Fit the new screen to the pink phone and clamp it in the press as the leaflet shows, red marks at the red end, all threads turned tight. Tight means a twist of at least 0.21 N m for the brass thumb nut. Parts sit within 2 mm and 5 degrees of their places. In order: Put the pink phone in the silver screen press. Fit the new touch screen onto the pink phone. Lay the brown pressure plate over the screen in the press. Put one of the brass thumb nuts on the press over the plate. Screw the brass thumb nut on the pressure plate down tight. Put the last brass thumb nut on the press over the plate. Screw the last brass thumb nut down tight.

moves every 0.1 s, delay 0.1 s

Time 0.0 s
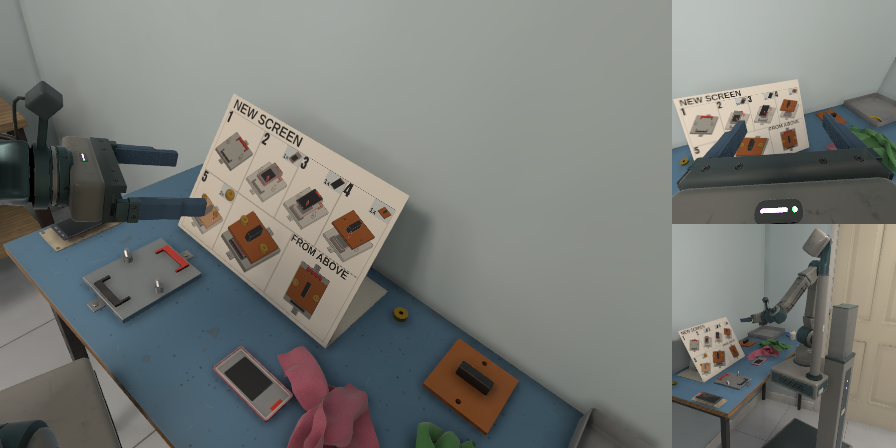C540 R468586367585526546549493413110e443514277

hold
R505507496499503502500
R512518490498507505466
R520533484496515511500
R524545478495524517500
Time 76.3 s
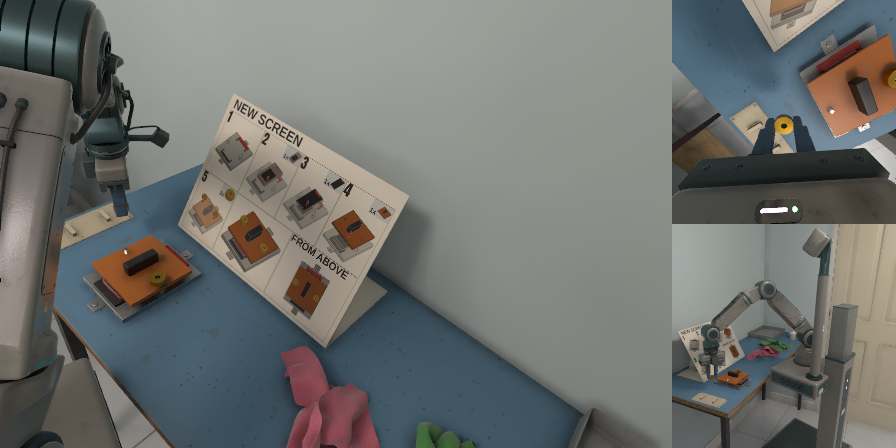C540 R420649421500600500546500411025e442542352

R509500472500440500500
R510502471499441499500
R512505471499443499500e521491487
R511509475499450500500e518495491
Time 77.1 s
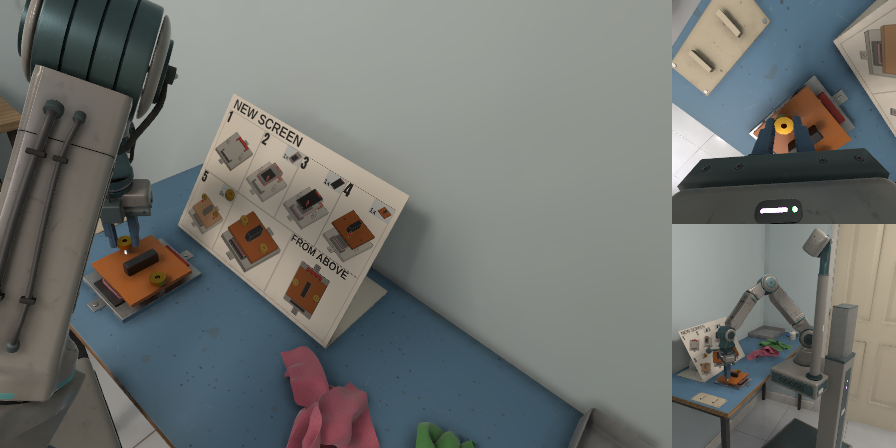C540 R427654404500600500598500521025e458537345

R500500500500500500500
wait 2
R500500499
R500501498
R500504498
R500507499500502500500
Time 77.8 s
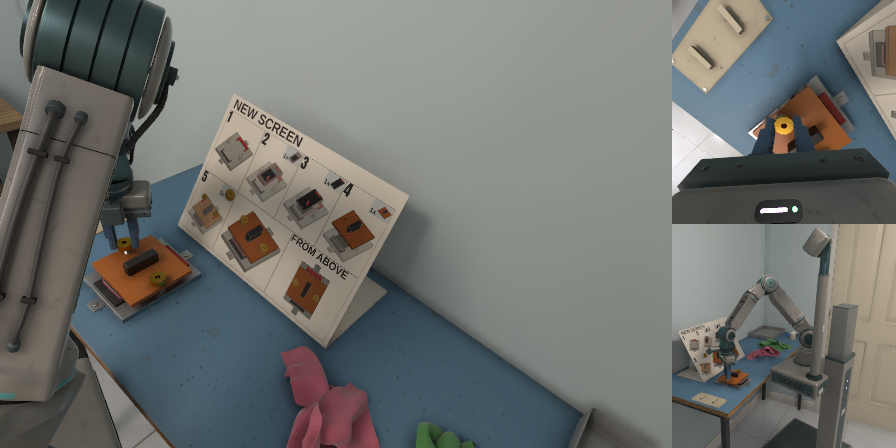C540 R427654403500600500598500522025e458537345

R500507500500508500500
R499504499500517500500
R499503499500536500500
R499503499500553501500
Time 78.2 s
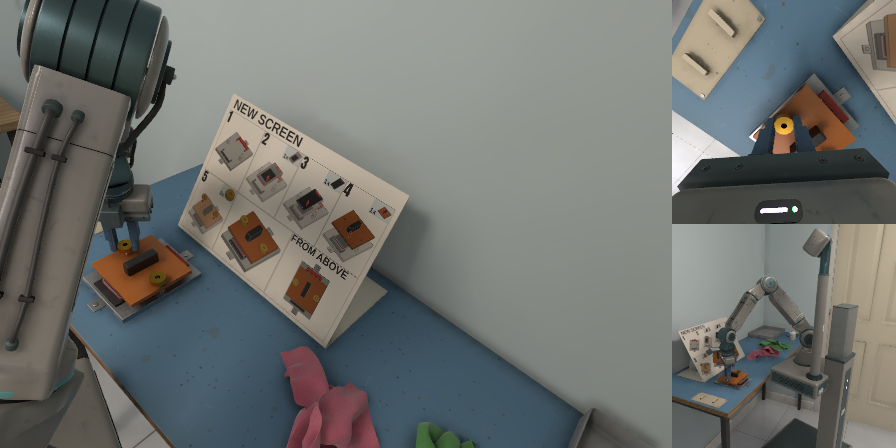C540 R427656403501600501599499511025e457538345

R499503499500562501500
R498503499500564501500
R498503500500565501500e475497499
R498503500500565501500
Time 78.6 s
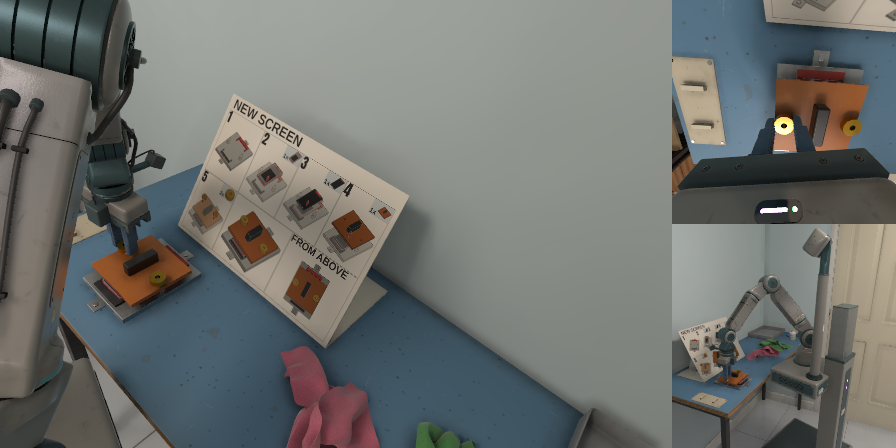C540 R427656403501600501578500437025e450536344

R498503500500564501500
R498503501500564501500
R498503501500565501500
R498503501500565501500
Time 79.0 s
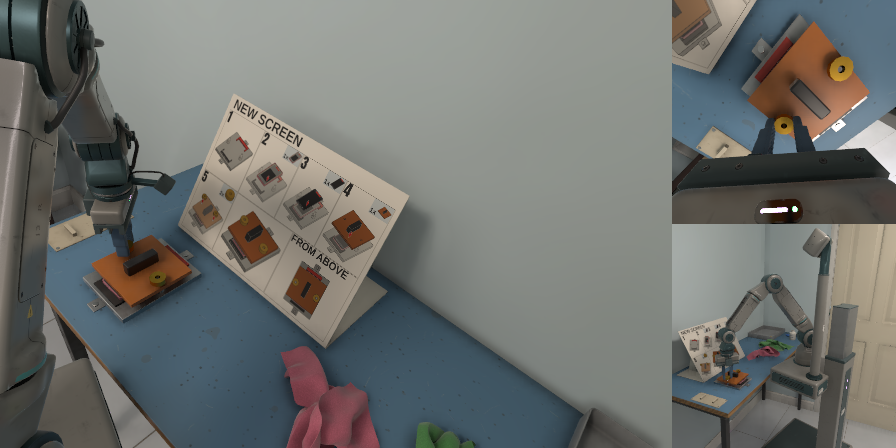C540 R427656403501600500501500400025e441534343

R498503502500564501500e478501499
R498503502501564501500
R498503502501565501500
R498503502501565501500
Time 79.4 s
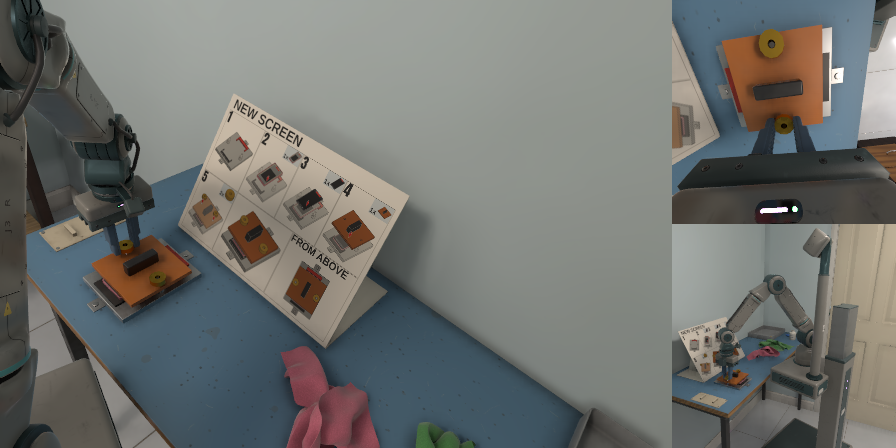C540 R427656403501600499423500436025e433534342

R498503502500564501500
R499503502500564501500
R499503502501565501500e477504499
R499503501501565501500
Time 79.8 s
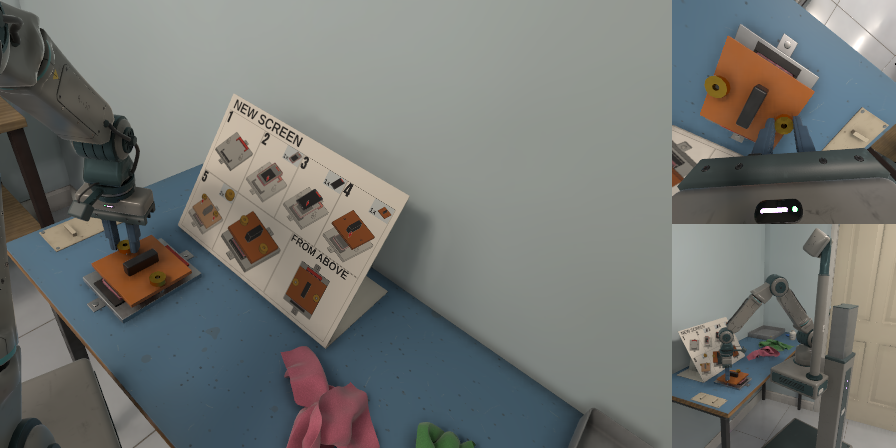C540 R427656403500600499402500520025e426535341

R499503501501564501500
R499503501500564501500
R499503501500565501500
R499503500500565500500e474509498
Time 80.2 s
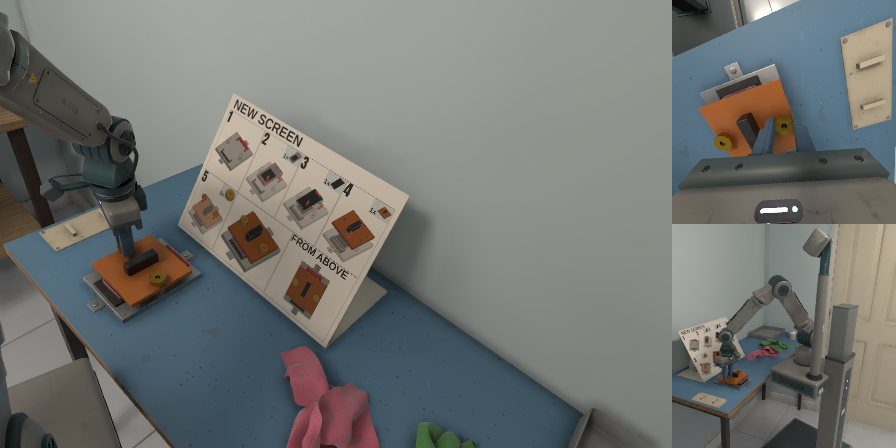C540 R427656403500600500453500588025e417536340

R499503500500565500500
R498503500500564500500
R498503499500564501500
R498503499500564501500e473514499
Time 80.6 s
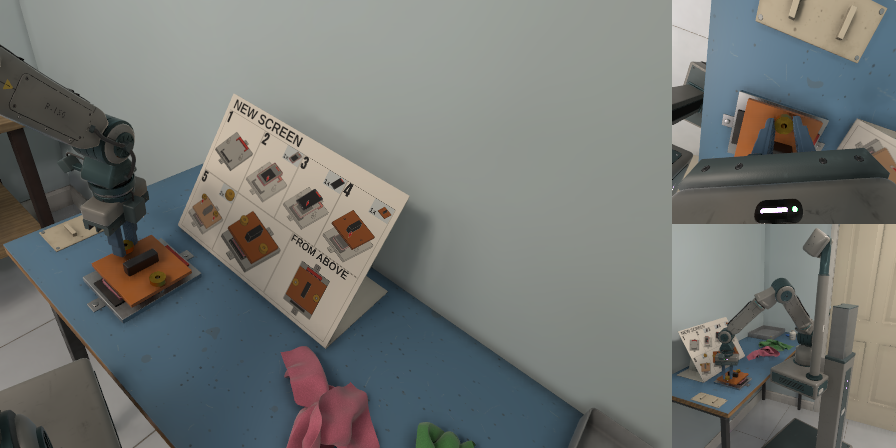C540 R427656403500600500540500592025e407540339

R498503499500565501500
R497503499499565500500
R497503499499565500500
R497503499499560501500
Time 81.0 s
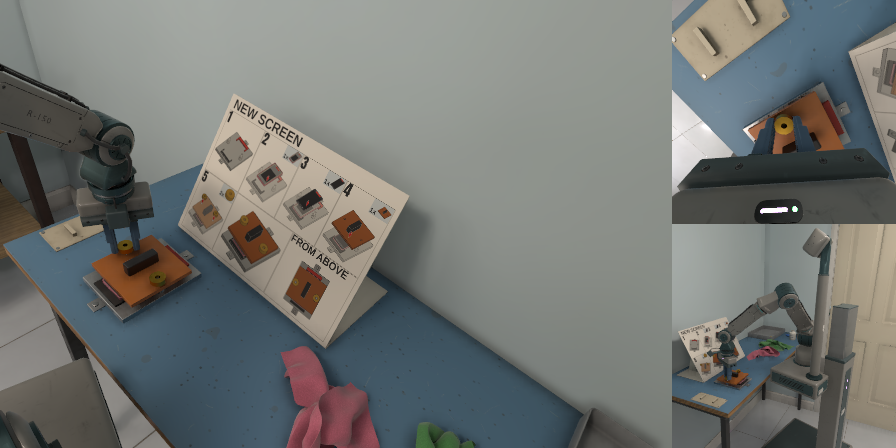C540 R427656403500600501596499527025e397545337

R497503499500540501500
hold
hold
hold
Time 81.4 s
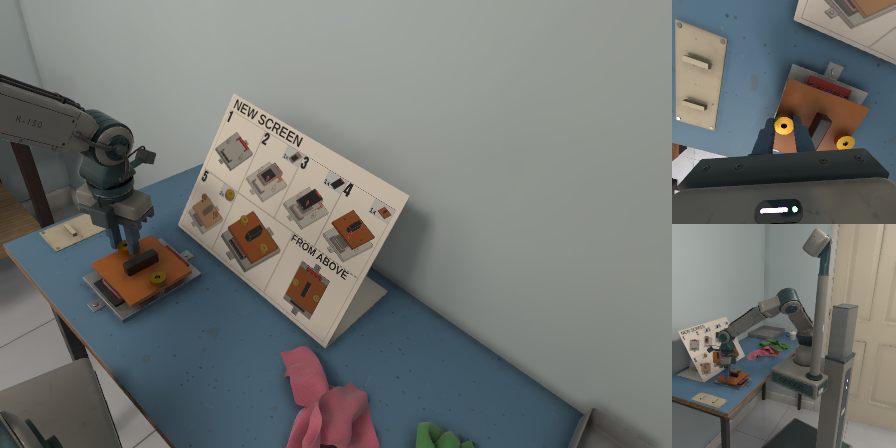C540 R427656403501600501596499470025e391549337

R497503499500475500511
R498502499500450500500e516489502
R500501500500437500500
R502499500500436500500
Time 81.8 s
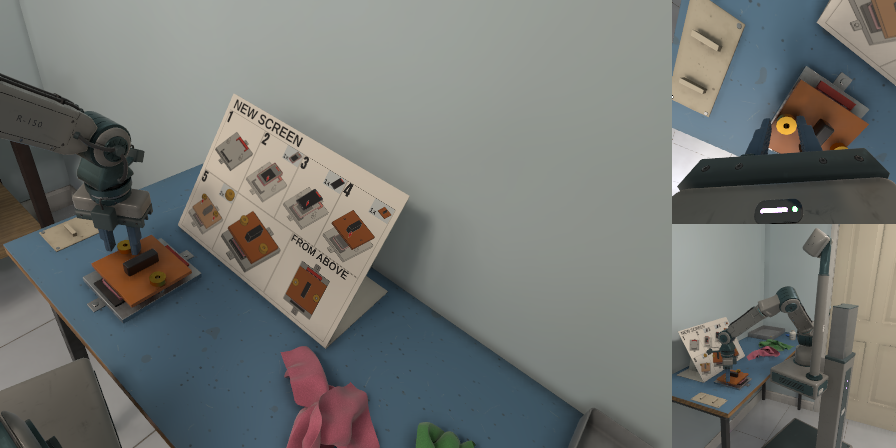C540 R426657403501600501600499502036e394547337

R501498501500435500500
R501498501500435500500
R501498500500436500500
R501499500500436500500e523490502
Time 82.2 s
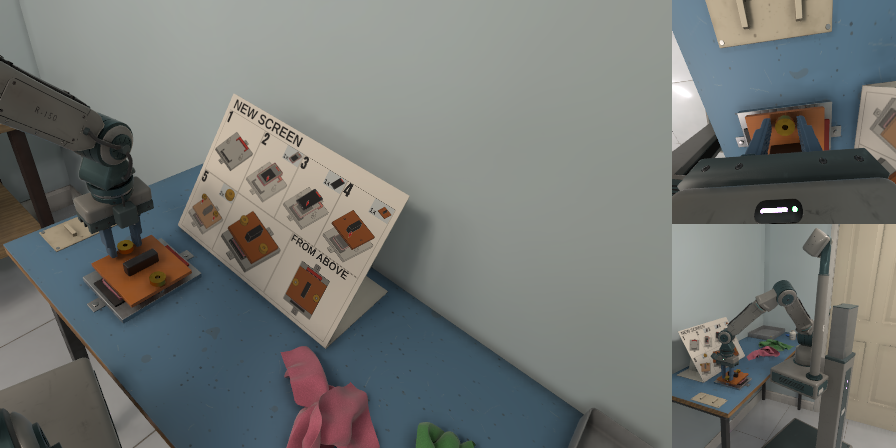C540 R427656403500600501560499580036e405541338

R500499500500436500500
R500500500500435500500
R500500500500435500500
R501500500501436500500
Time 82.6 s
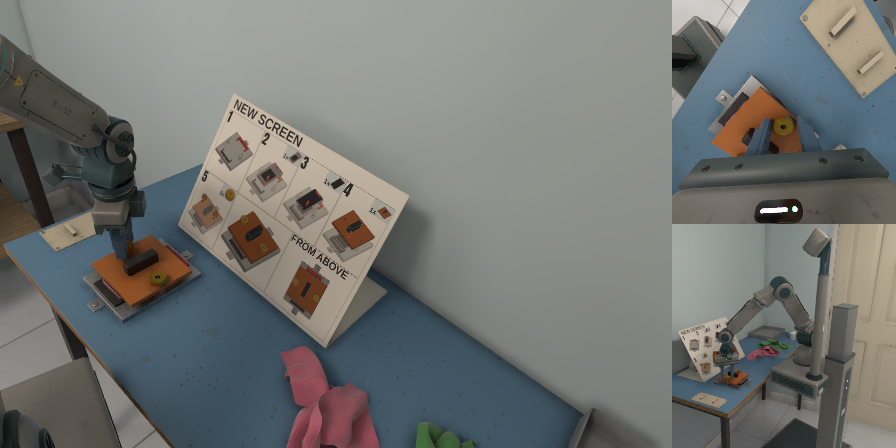C540 R427656403500600500476500597036e414537339

R500499500501436500500
R500499500500436499500e518497501
R500500500500436499500
R500501499500436499500
